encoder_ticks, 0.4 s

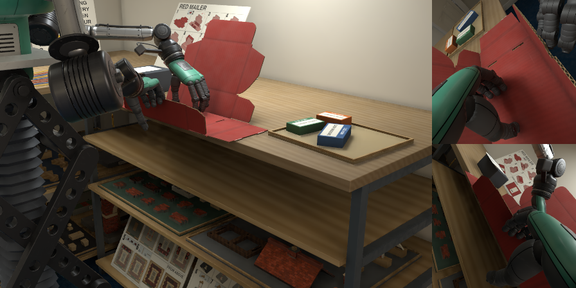R joints -12 37 -44 123 -17 -30 24, 319 -18 859, 42 14 -89, 63 66 40, 73, tips 15 3 125, 21 91 125, 4 91 125, -14 94 121, -28 93 108. L joints 40 20 -51 72 71 -63 -56, 478 22 837, 0 0 -100, -11 99 0, 58, tips 15 -11 124, 21 -84 125, 4 -83 125, -12 -84 121, -28 -86 109. Torso joints 361. Base. Camera -379 -1084 1205, 62 71 -32, 75 -66 -1
1907,2466,1546,3451,1852,1706,2321,73,15,3,125,21,91,125,4,91,125,-14,94,121,-28,93,108,2500,2280,1469,2863,2853,1332,1408,58,15,-11,124,21,-84,125,4,-83,125,-12,-84,121,-28,-86,109,361,0,0,2048

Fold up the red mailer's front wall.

2017,2755,1457,3496,2014,1843,2233,77,15,0,125,21,94,125,4,94,125,-13,94,121,-28,96,107,2493,2273,1471,2832,2866,1341,1374,60,9,-9,124,21,-84,126,4,-84,125,-12,-84,121,-28,-86,109,361,0,0,2048
